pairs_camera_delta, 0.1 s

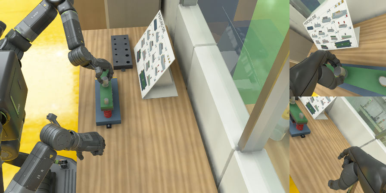R -192 203 1087, -1 67 74, 85 -39 37, 47, tips 15 4 124, 15 90 125, 6 43 74, -10 40 66, -21 39 60. L -191 -82 1420, -2 67 74, -72 50 -48, 24, tips 16 -26 124, 24 -66 125, 6 -66 125, -10 -40 64, -21 -40 58. Base. Camera 1163, 1 -67 -74

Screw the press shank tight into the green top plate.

R: position x=+0 y=+0 z=+0 rotation rx=-0.1 ry=+0.0 rz=+0.0 grip=+1 thumb thumb_x=+0 thumb_y=+0 thumb_z=+0 index index_x=+0 index_y=+0 index_z=+0 middle middle_x=+0 middle_y=+0 middle_z=+0 ring ring_x=+0 ring_y=+0 ring_z=+0 little little_x=+0 little_y=+0 little_z=+0 | L: position x=+0 y=+0 z=+0 rotation rx=-0.6 ry=+19.4 rz=+21.4 grip=-16 thumb thumb_x=+2 thumb_y=-27 thumb_z=-9 index index_x=-2 index_y=+13 index_z=-4 middle middle_x=-1 middle_y=+12 middle_z=-5 ring ring_x=+0 ring_y=+0 ring_z=-3 little little_x=+1 little_y=+0 little_z=-2 | base forward=+0 left=+0 turn_left=+0.0
